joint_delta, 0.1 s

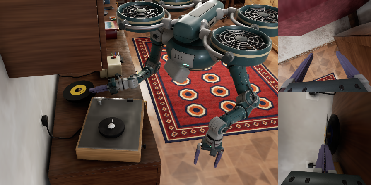R joints -9 10 -1 109 -62 -53 -19, 386 -391 865, 68 -71 -16, -11 11 -99, 1. L joints 40 44 -40 79 55 -87 -134, 387 298 763, 8 -2 -100, 46 -88 6, 80. Torso joints 508. Camera 1199 493 1776, -64 -45 -62, -58 81 1

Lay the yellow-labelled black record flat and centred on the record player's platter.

R495498498512501495493499
